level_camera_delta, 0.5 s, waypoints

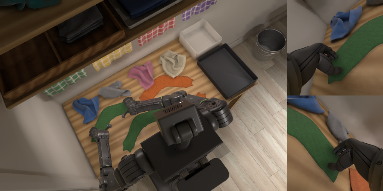R -247 1466 504, 0 100 0, -52 0 86, 34, tips 13 16 104, 18 62 105, 3 63 105, -11 63 103, -23 65 92. L -445 1466 321, 0 100 0, 87 0 -49, 34, tips 13 -16 104, 17 -62 106, 4 -63 105, -10 -63 102, -23 -64 92. Base. Camera 2288, -9 93 36, 100 10 0

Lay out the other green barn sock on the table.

R500510501500500500499t500500500i500499500m500500500r500500500l500500500 L500509500500500500501t500500500i500500499m500500500r500500500l500499500
